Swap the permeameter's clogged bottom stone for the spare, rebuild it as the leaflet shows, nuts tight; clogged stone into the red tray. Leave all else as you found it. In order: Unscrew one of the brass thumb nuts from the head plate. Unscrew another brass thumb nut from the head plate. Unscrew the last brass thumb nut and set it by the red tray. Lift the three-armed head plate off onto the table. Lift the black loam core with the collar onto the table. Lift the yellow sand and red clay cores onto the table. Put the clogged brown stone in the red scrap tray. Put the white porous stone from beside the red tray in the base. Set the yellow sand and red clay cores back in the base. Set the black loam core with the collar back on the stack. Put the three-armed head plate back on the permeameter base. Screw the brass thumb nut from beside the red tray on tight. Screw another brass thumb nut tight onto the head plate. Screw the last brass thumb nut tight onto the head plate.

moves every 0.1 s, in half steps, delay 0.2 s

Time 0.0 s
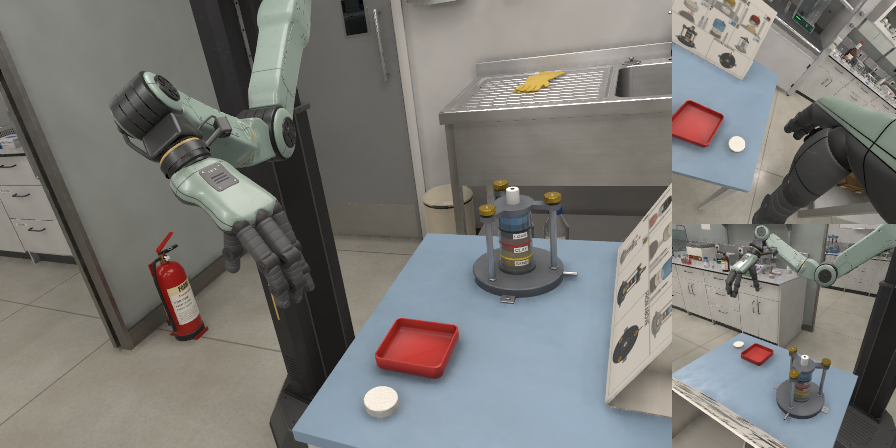C524 R462580405500600500577500436115t519487648i527625649m505626650r484626645e456556497

hold
R500496500
R500482500e500482500
R500466500e500466500
R500454500e500458500
R501450503e499458497
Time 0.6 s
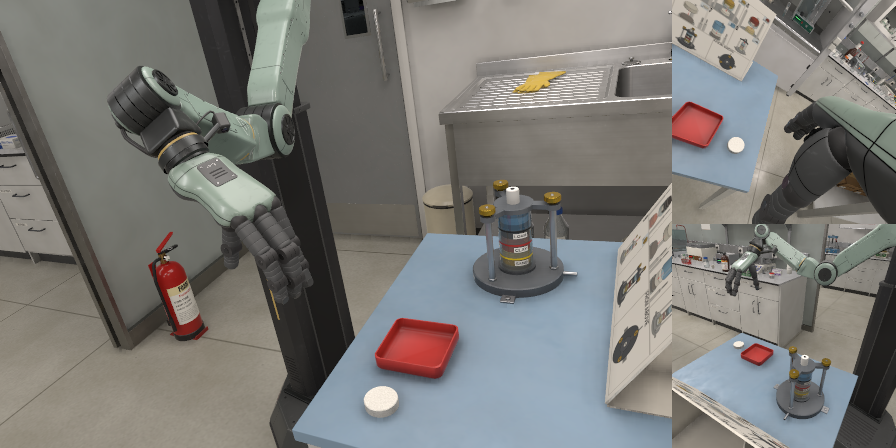C524 R462576405500600500577500436115t519487648i527625649m505626650r484626645e456553497

R502454501e501458498
R500460500e500460500
R500462500e500460500
R500460500e500460500
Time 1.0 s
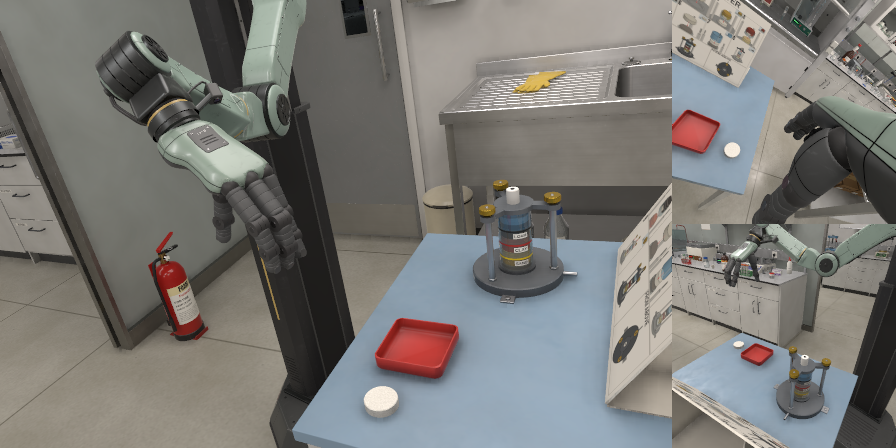C524 R462566405500600500577500436115t519487648i527625649m505626650r484626645e456543497

R500462500e500460500
R500470500e501464503
R500486500e500478504
hold
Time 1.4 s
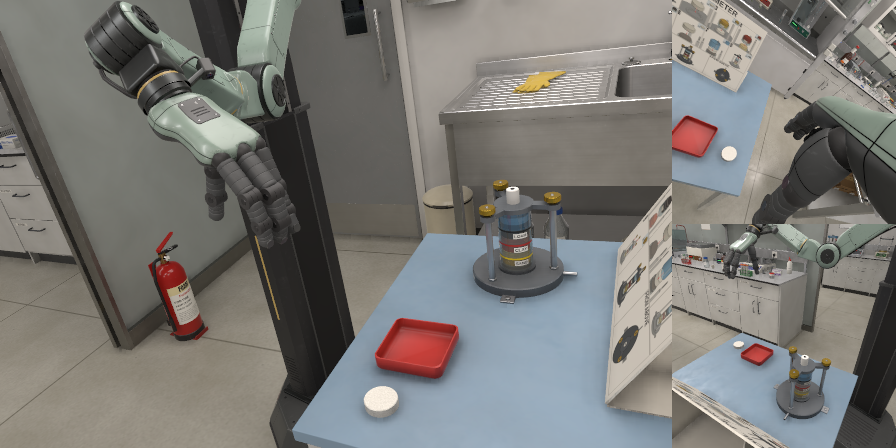C524 R462558405500600500577500436115t519487648i527625649m505626650r484626645e456535497

hold
hold
hold
R501498503
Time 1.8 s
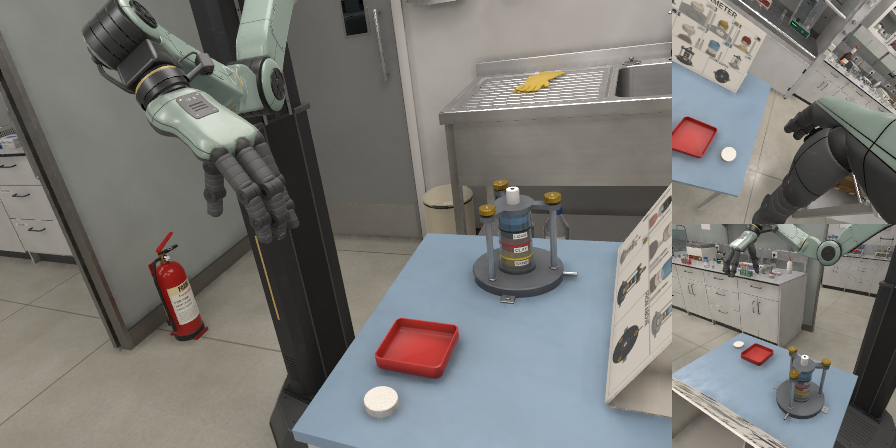C524 R462558405500600500577500436115t519487648i527625649m505626650r484626645e456534497

B493500500
B481500500
B468500500
B460500500
R491494507 B460500500
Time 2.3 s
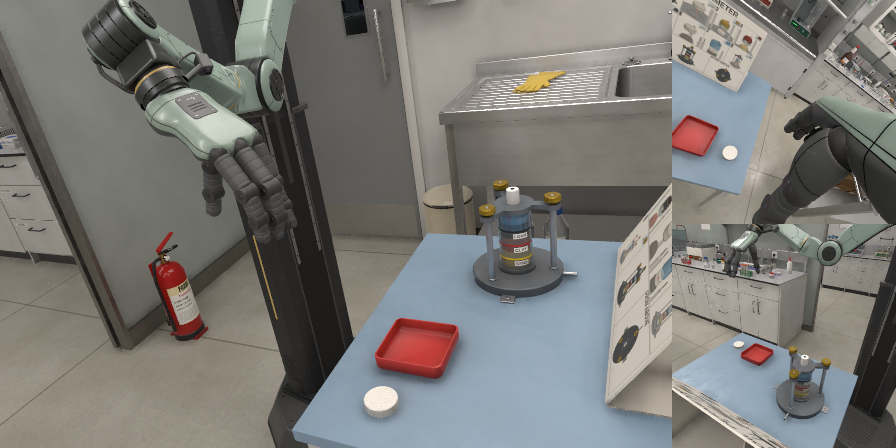C524 R457558409500600501577501436115t519487648i527625649m505626650r484626645e450534502

B469500500
B483500500
hold
hold
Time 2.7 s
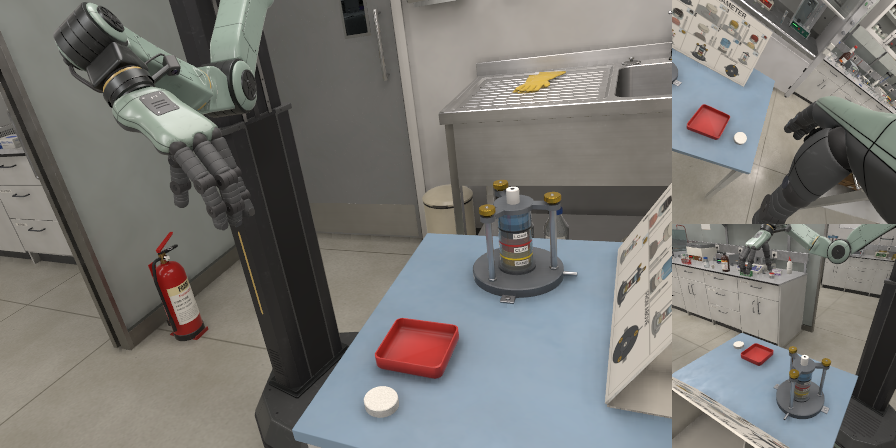C524 R444557420501600500577499436115t519487648i527625649m505626650r484626645e439534511

hold
hold
hold
hold
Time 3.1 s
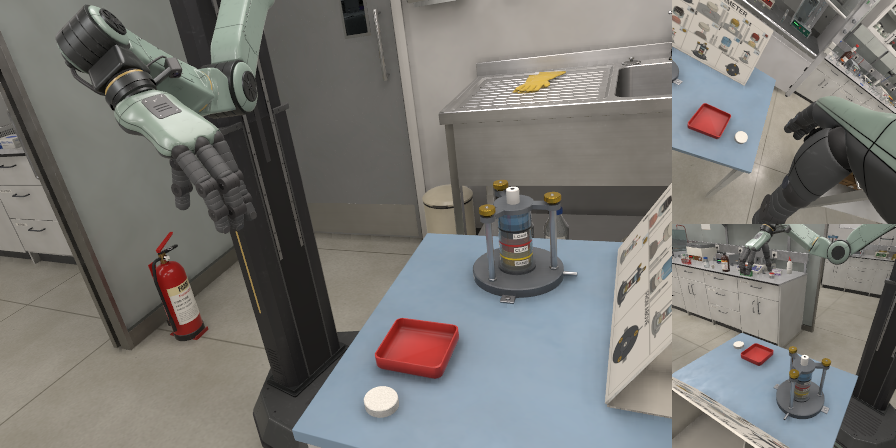C524 R447558418500600500577500436115t519487648i527625649m505626650r484626645e440534510

hold
hold
hold
Ri501500500m501500500r500488501
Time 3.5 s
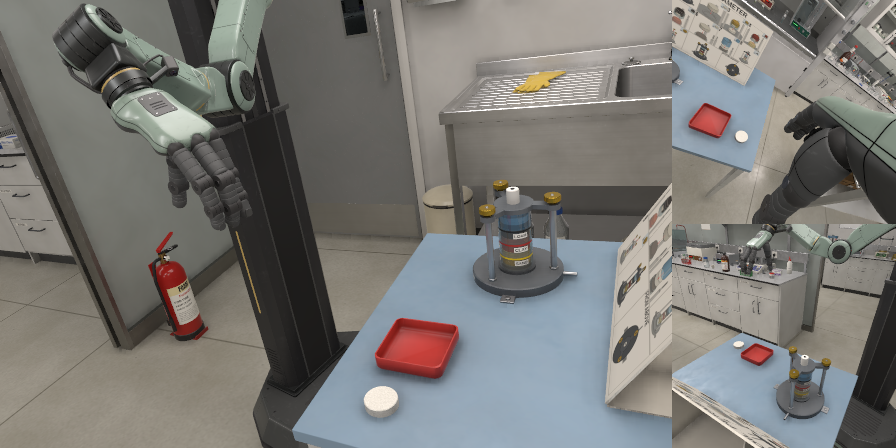C524 R446558419500600500577500436115t519487648i527625649m505626650r484626645e440534510

Ri502500500m502500500r500451492
Ri503500500m502500500r502429465
Rm502500500r503438437
Rr503470443
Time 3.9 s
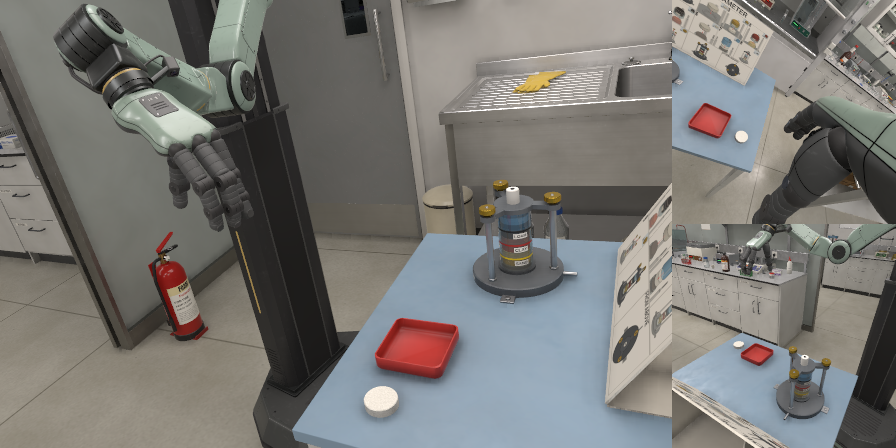C524 R446557419500600500577500436115t519487648i529625649m506626650r483594644e440534510

hold
Rr500500491
Ri500499500r500500498
R512500507500502500500t500504501i500494501m500496500
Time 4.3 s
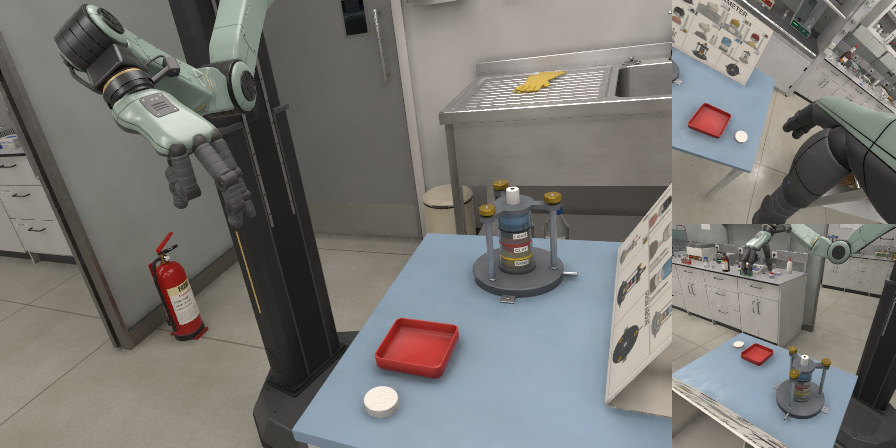C524 R446558419500600500577500436115t519487647i530625649m508626650r486548581e440534510

R532502518500504500500t500507501i500491501m500493500
R554504533500508500500t500510501i500489500m500490500
R573506544500512500500t500510500i500489500m500489500
R588506551500514500500t500511500i501489500m500489500
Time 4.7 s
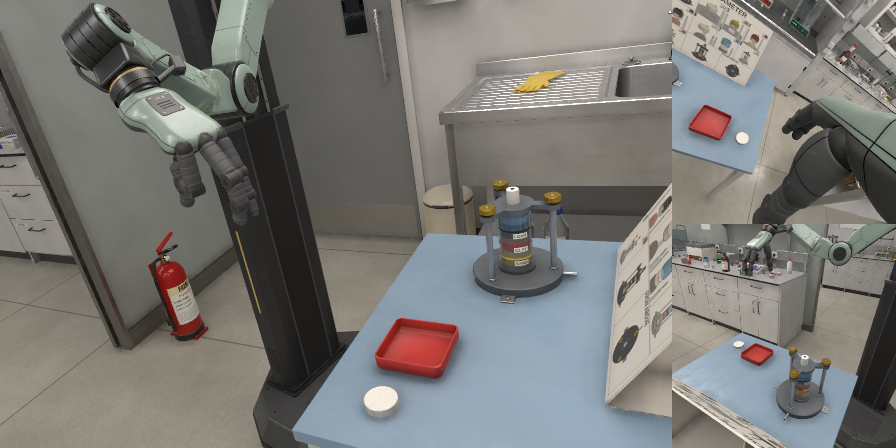C524 R450558421500600500575500434108t520492649i530617650m508621650r486548580e443539514

R593506554500514500500t500511500i501490500m500489500
R595508554500514500500t500511500i500489500m500489500
R595510554502514501500t500511500i500489500m500489500
R595508554503514499500t500511500i500489500m500489500
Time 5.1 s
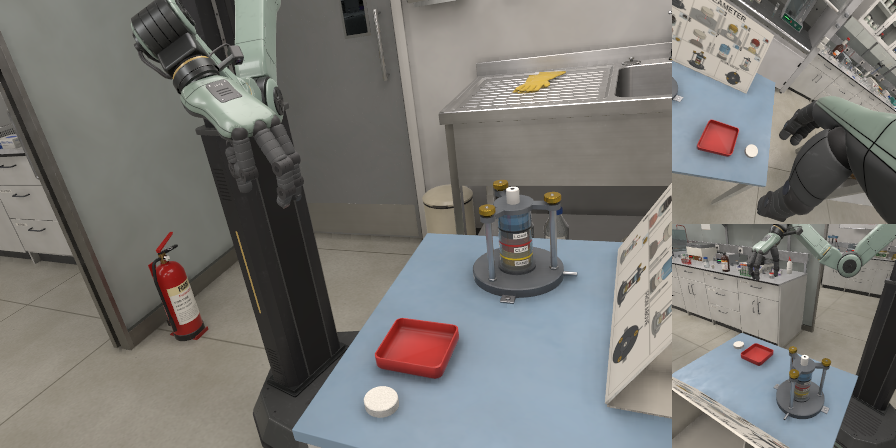C524 R472560434500600499566500425077t520507649i531602650m508605650r486548580e454550525

R595508554501514498500t500510500i500489500m500489500
R593508554500514500500t500510500i500489500m500488500
R593508555500514500500t500509500i500495500m500489500
R594508556501514498500t500509500i500495500m500495500
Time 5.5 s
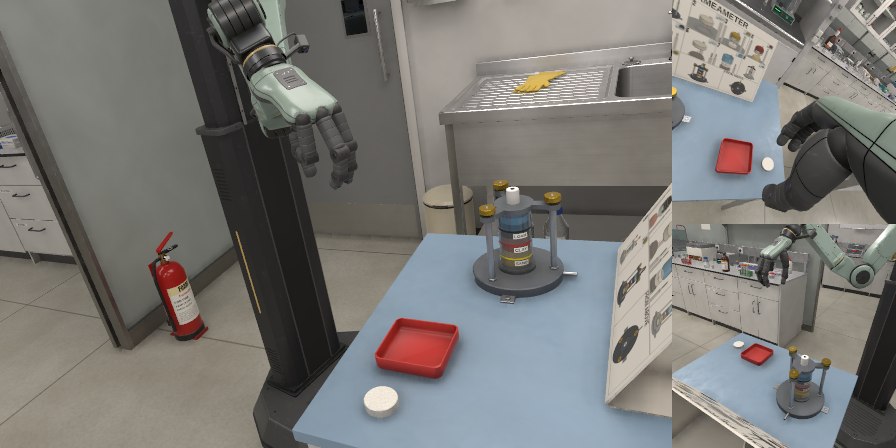C524 R490561444500600500559500419054t520518649i531590650m508593650r486548580e465556536

R595508554501514498500t500503500i500498500m500496500
R595506554500514500500t500503500
R594508556502514501500t500503499i500497499m500497499r500500499
R593508554500514500500t501512498i499494499m500494498r500500497
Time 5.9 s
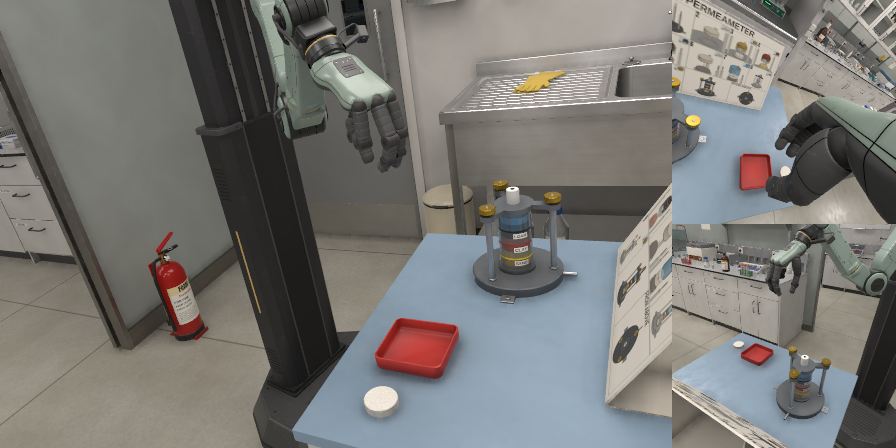C524 R514563458500600500548500412039t520526649i531584650m508584650r486548580e473560545

R593508554500514500500t500501500i500499500m500499500r501500500
R593508554501514498500i500502501m500502501r500500501
R593508554501514498500
R588506551500514500500i500502500
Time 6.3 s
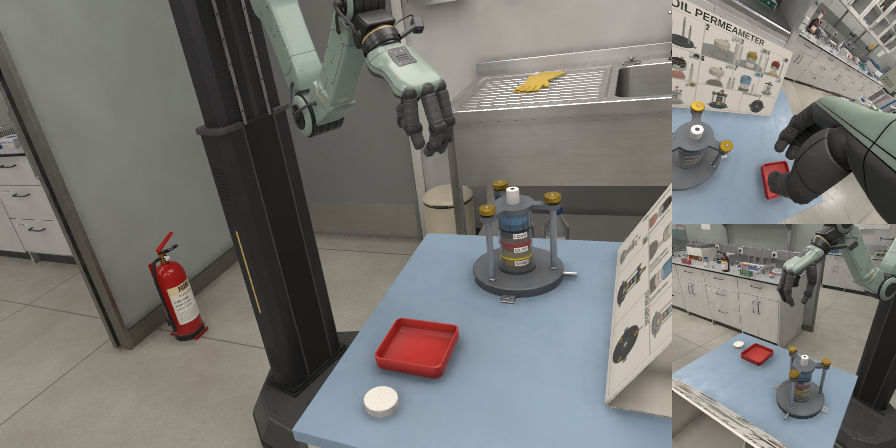C524 R532565469500600500539500408029t520533648i530581650m508581649r487548579e481561552

R579506546500512500500
R565504537500510500500
R551504529500508500500
R531502520501504498500
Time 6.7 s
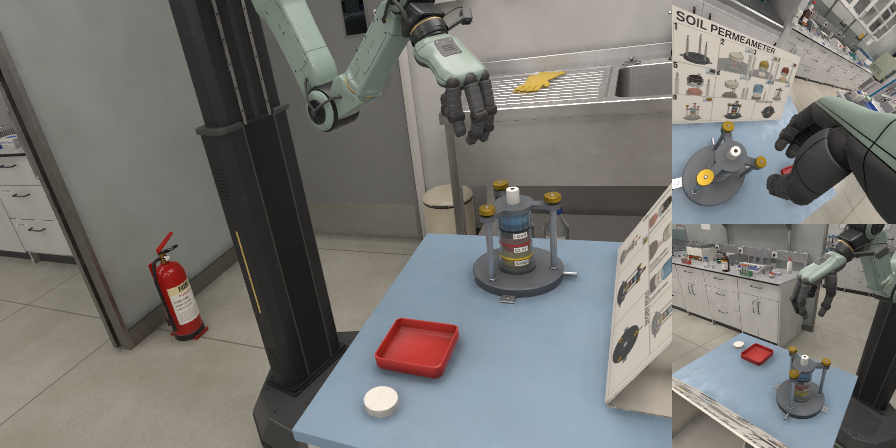C524 R550566479499600500529500404036t520529649i531583650m508584650r486548580e489560556

R512502509
R502500501
hold
hold
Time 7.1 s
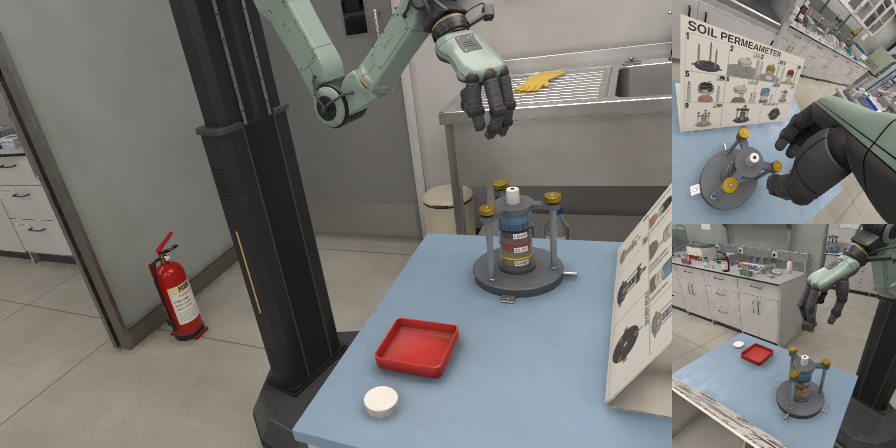C524 R556567483500600500526500404036t520529649i531583650m508584650r486548580e491560557

R503510503500496500500
R507528509500492500500
R511550517500486500500
R513568522500480500500
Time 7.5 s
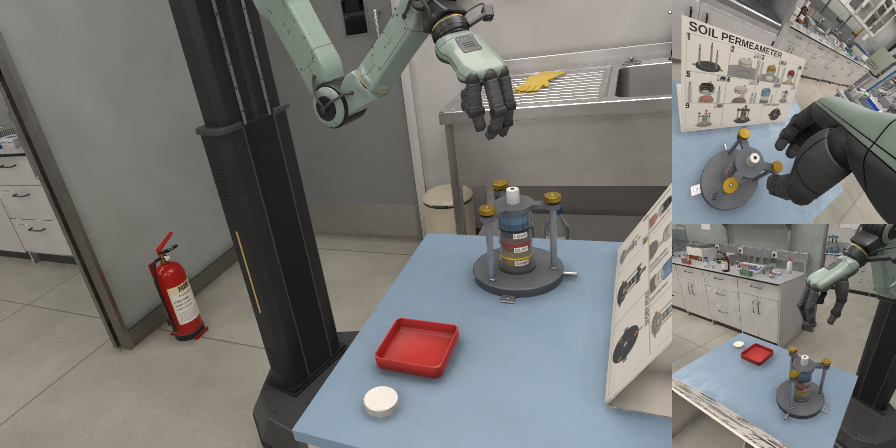C524 R557569483500600500529500404036t520529649i531583650m508584650r486548580e490561558

R514576524500478500500
R514578524500478500500
R512572519501482498500
R508562512501486498500
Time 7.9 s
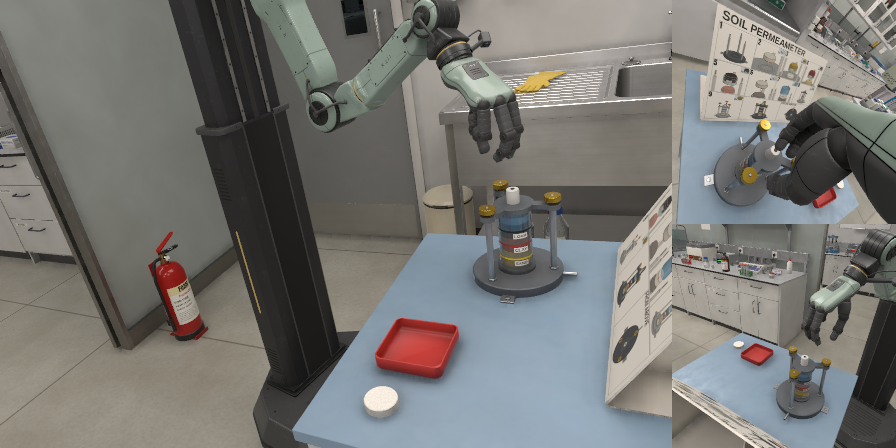C524 R559583488499600500542500409036t520529649i531583650m508584650r486548580e484564564

R504548506
R501536503
R500520500
hold
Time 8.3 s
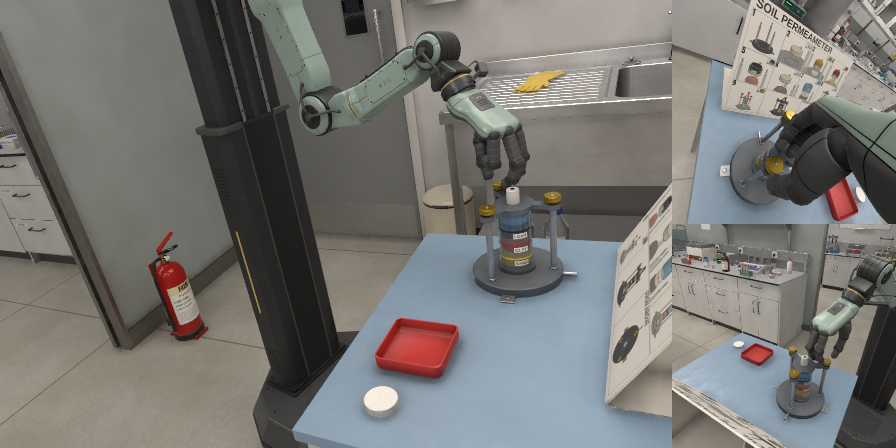C524 R561596490499600501549501413036t520529649i531583650m508584650r486548580e480565567

hold
R500502500t500502500i500498500m500498500
Rt500505500i500495500m500495500
hold
Rt500505500i500495500m500496500
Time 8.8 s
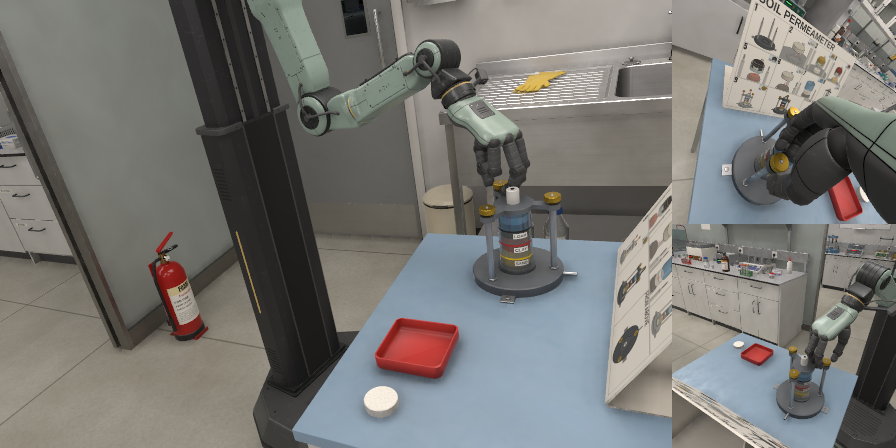C524 R561597490500600500549500413034t520529649i531583650m508583650r486548580e480565567

Rt500504500i500495500m500496500
Rt500504500m500496500
Rt500500499i500499500m500501500
Rt502522493i498490497m500492497r500500498
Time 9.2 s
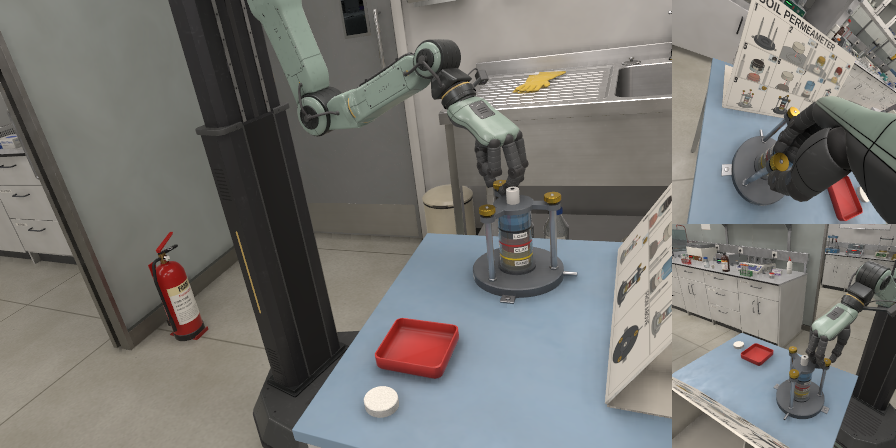C524 R561597490500600500549500413023t520535649i531577650m508577649r486548580e480565567

Rt504539483i497480492m499485492r500500496
Rt505541482i497479492m499482492
Rt506540482i497477491m499484493r500500496
Rt507540482r500500497
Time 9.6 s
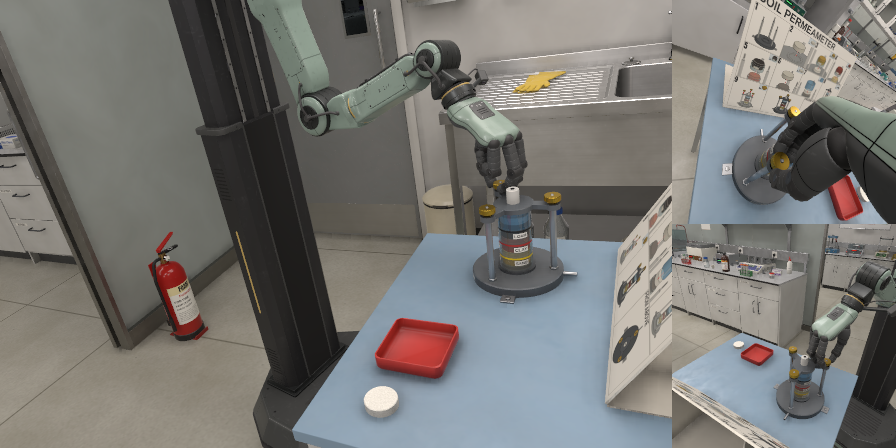C524 R561597490500600500549500413017t519538647i530576650m507573648r486549577e480565568

Rt506537484i497478492m500487495r500500497
R503500499500492500500t505531488i497482494m501491496r500501497
R503500499500468500500t505526490i497485495m501494497r500501497
R501500498500446500500t504521493i498488496m501496498r500501497
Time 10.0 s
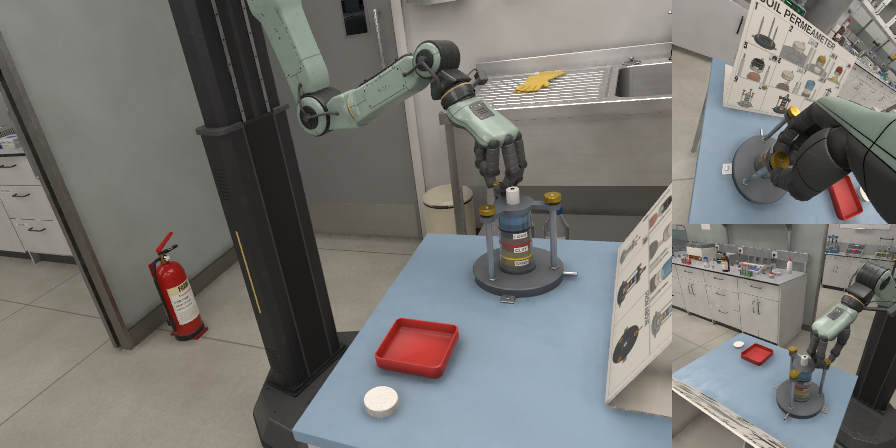C524 R561597490500600500550500413016t518538648i531576650m507571648r486549573e480565567

R503500499500436500500t503516495i498490497m500498499r500501497
R502500501500434500500t502515496m500499500r500501497
R502500501501434498500i498488497
R502500501501434498500t503518495i498486496m500496499r500501498
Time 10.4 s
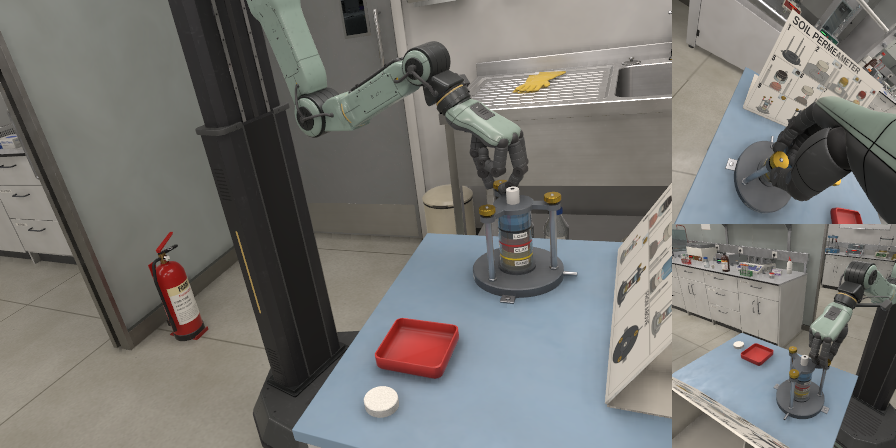C524 R561597490499600500580500440017t519538648i531577650m507572648r486550569e478565564

R502500501500430500500t503521493i498485495m500495498r500501499
R502500501502426501500i498486495
R502502501502422501500t503519494
R500500500502422501500t503516495i499489497m500497499
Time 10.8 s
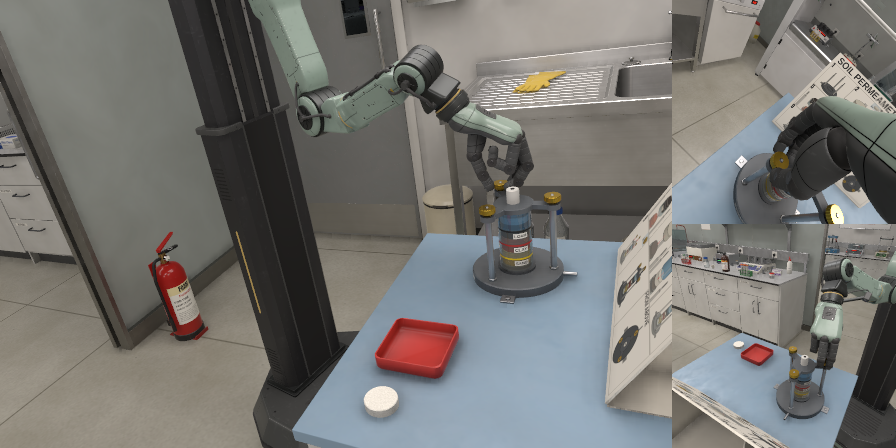C524 R561597490500600499599500488017t519538648i530577650m507572648r486551567e482562554

R499500502502446501500t501507498i499495499m500499500
R499500502500478500500t500499500i499500500m500501500
Ri499500500
Rt500499500i500501500m500501500
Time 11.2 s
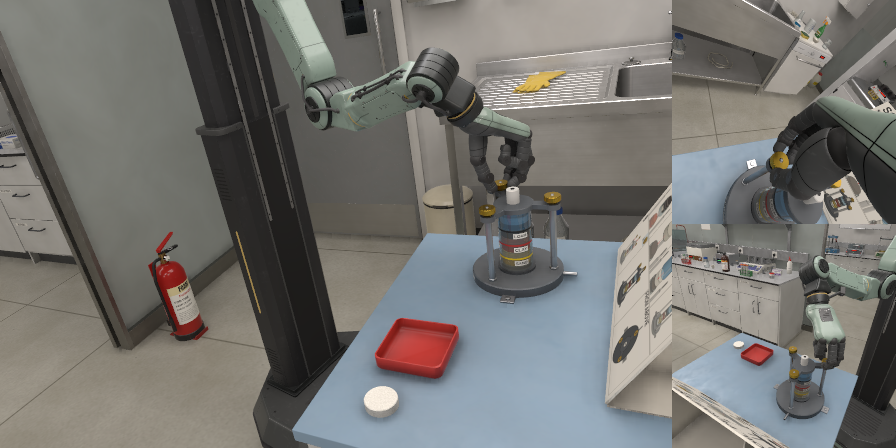C524 R561597489500600500594500534018t519537648i531577650m507572648r486551567e487556544

Rm500501500
Rt500498500i500502500m500502500
Rt501494500i500506499m500507500r500499502
Rt501490500i500508499m501512500r500499506
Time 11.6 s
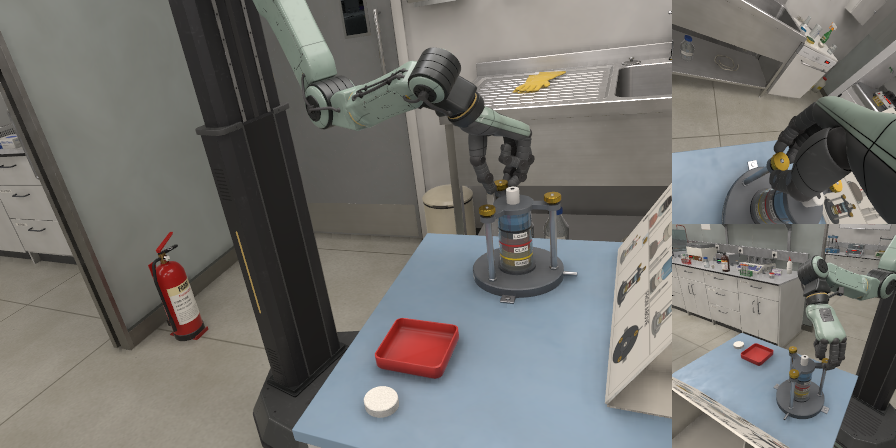C524 R561597490500600500594500535022t518535648i530579650m507575648r486551567e487556544

Rt501493500i500506500m501511501r500499507
Rm501505501r500499507
Rr500499506
Ri500499500r500498505
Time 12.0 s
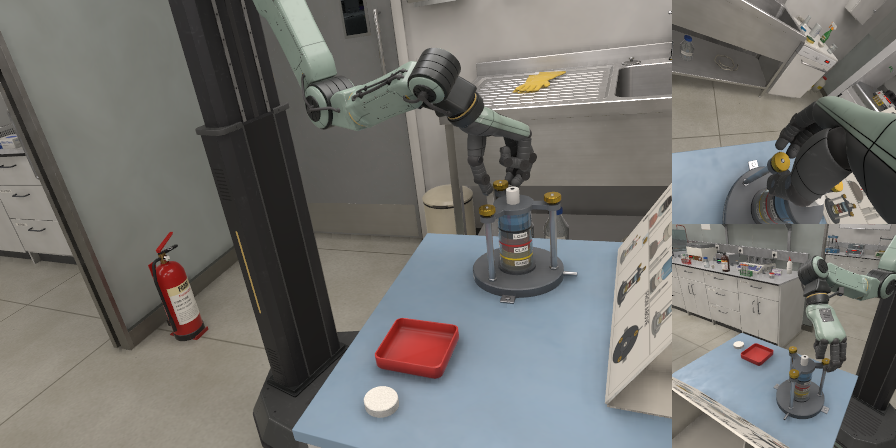C524 R561597490500600500594500535040t519527648i530586650m508586649r486550573e487557544

hold
hold
R506494519r500500501
R512490532
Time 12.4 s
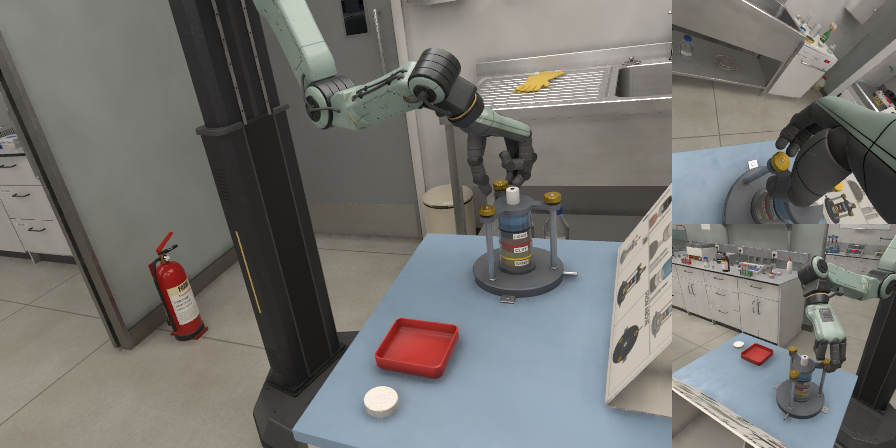C524 R561597490500600500594500534040t519527648i530586650m508586649r486548579e487557544

R514494514
R517498487
R524500475
R531500473t498503500
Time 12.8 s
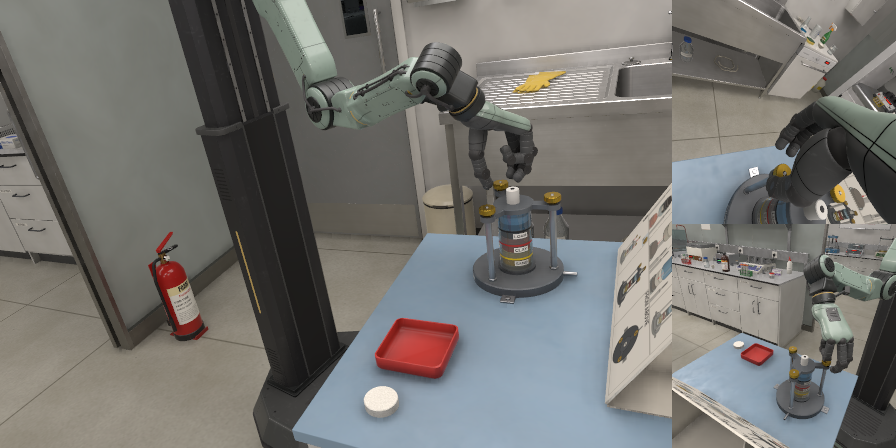C524 R564596493500600500594500534041t520525648i530586650m508586649r486548580e488557545

R540500489500500500500
R543500511t497509500
R531500531t501511499
R511500540t505511500
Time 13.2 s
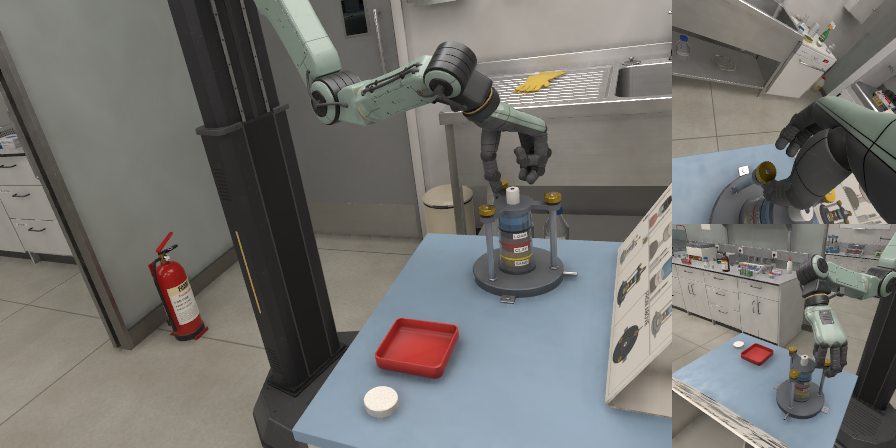C524 R570596489500600500594500534047t516520649i530586650m508586649r486548580e493553541

R485500541t507508500
R466500534t508502500
R462500511t506497501
R466502488t503495501
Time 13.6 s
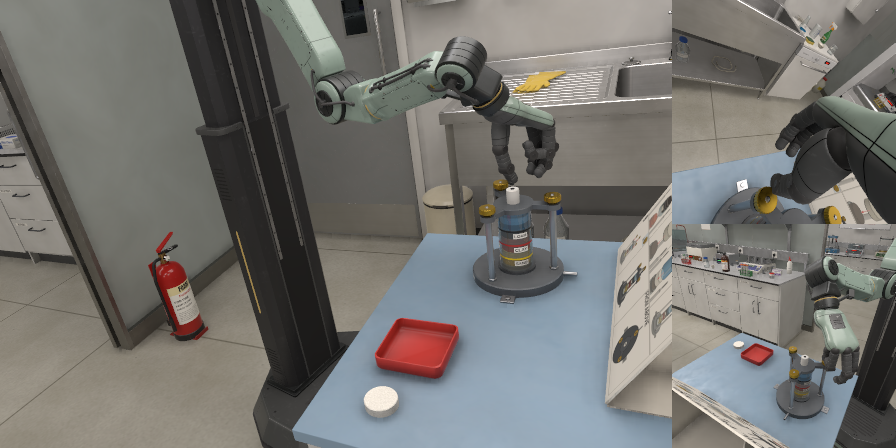C524 R570596497500600499594500535032t519534648i530586650m508586649r486548580e490557547

R479502471t500494501
R492502463t497493501
R510502461t493492500
R524500464t488494500
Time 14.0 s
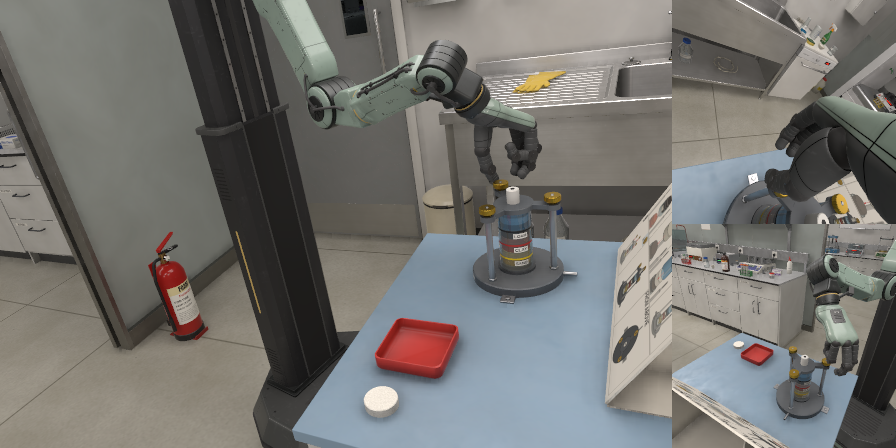C524 R565596494500600500594500534034t528532648i530586650m508586649r486548580e488557546

R539498482t486501499
R545498506t489507499
R533500527t496510499
R513498539t501510499
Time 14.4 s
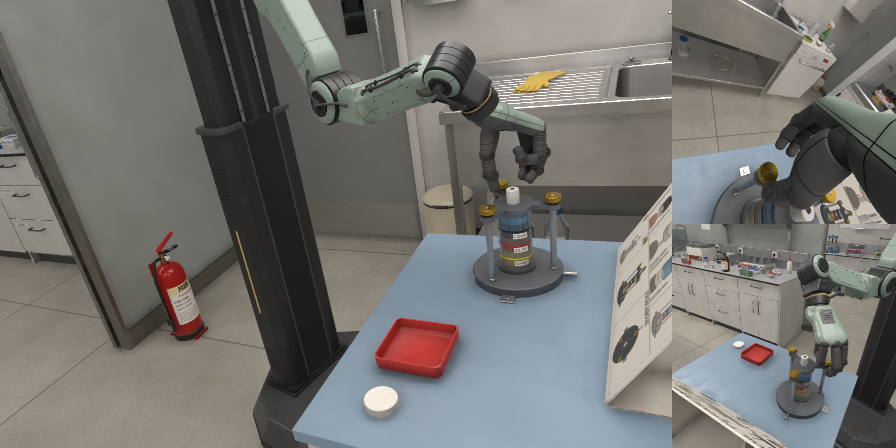C524 R571596489500600500594500534048t513519649i530586650m508586649r486548580e493553542

R485498539t505508499
R469498533t509505500
R460500515t513498502
R462500494t510492503
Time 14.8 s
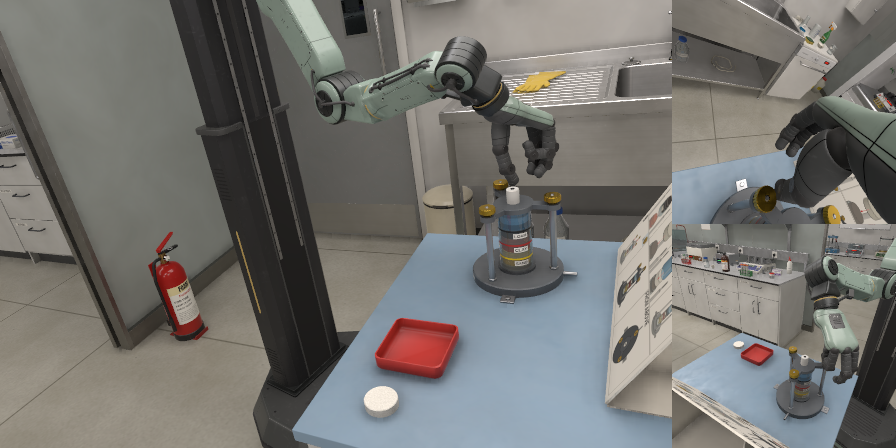C524 R572596496500600500594500535031t509535646i530586650m508586649r486548580e490557547

R474504473t508488503
R489506460t503484503
R507506458t497485502
R522504463t491486502
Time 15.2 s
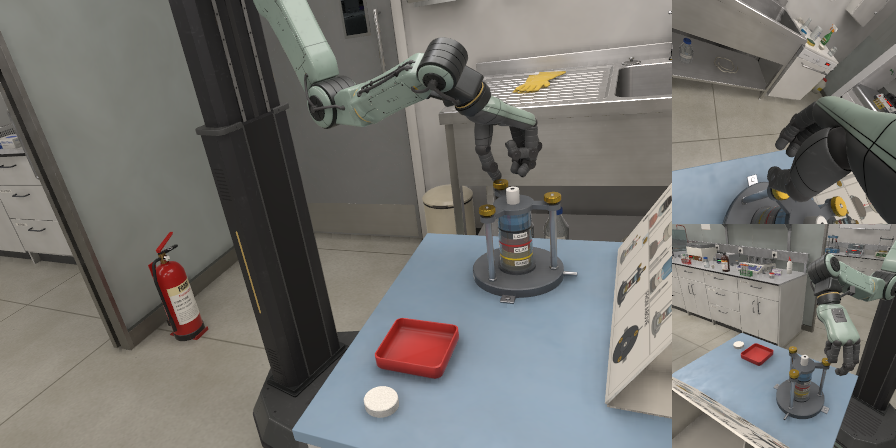C524 R565595495500600500594500535031t528536647i530586650m508586649r486548580e489556545

R537504482t490494501
R543500505t488503500
R533498527t492510499
R515500540t496516499
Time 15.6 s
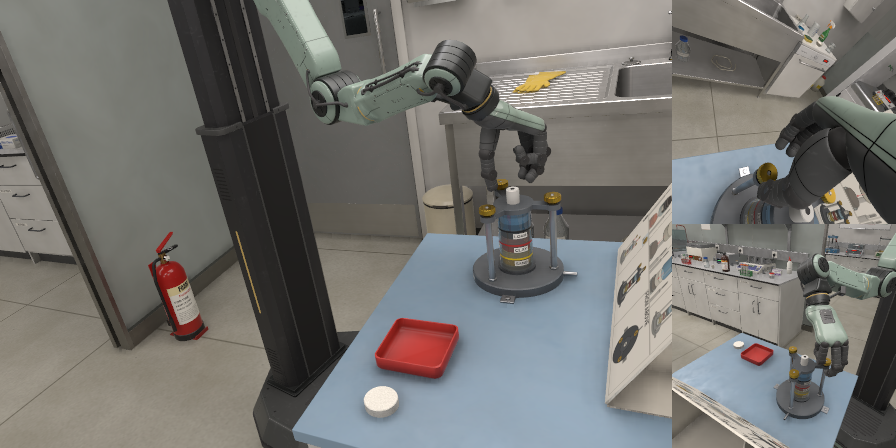C524 R569596489499600500594501534055t522511650i530586650m508586649r486548580e493553541

R490500543t505518499
R472500541t512516500
R462504522t518508501
R459502502
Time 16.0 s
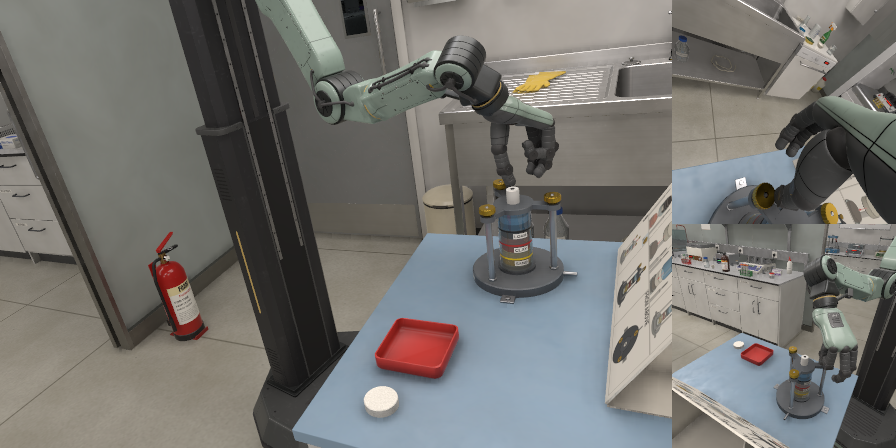C524 R572595495500600499594500535038t501529646i530586650m508586649r486548580e491556546

R468500477t516490503
R484504462t509485503
R506506455t503482503
R521506461t495483503
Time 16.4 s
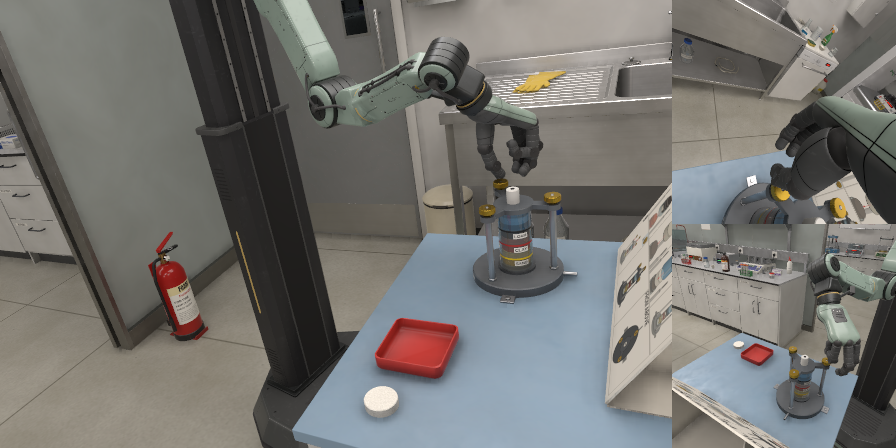C524 R565595495500600500594500535027t528540646i530586650m508586649r486548580e489556545

R533506480t492484503
R540508500t486490502
R533514521t486497501
R516514532t484506501
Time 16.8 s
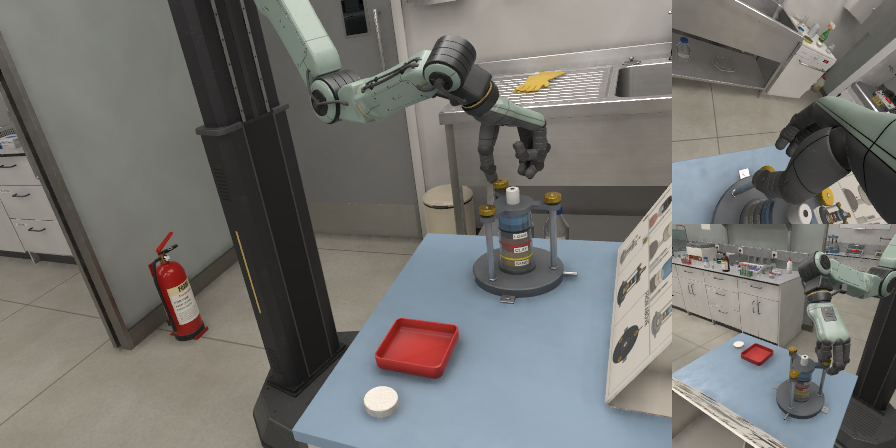C524 R569593490499600500594501534049t537518649i530586650m508586649r486548580e493553541

R494514534t485514500
R477512532t484521499
R471514515t489524498
R472512496t497524498
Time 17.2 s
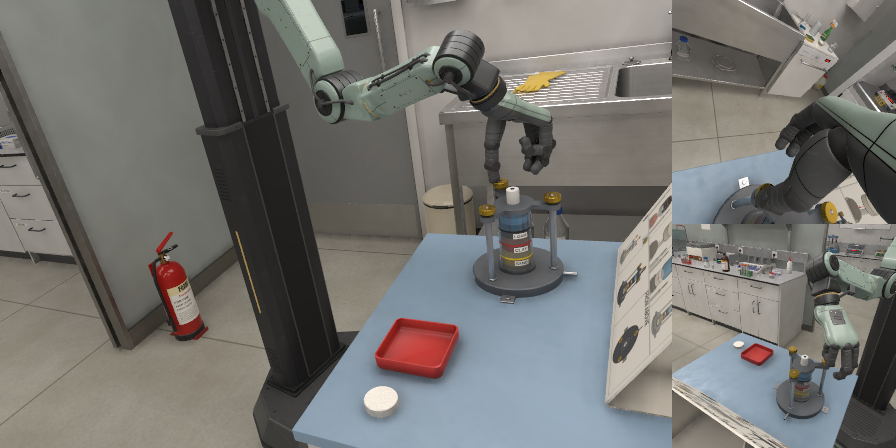C524 R570594496498600499594502534057t518509649i530586650m508586649r486548580e491556546

R483512477t502521498
R493512466t505516498
R500512464t504512498
R501512468t502507499
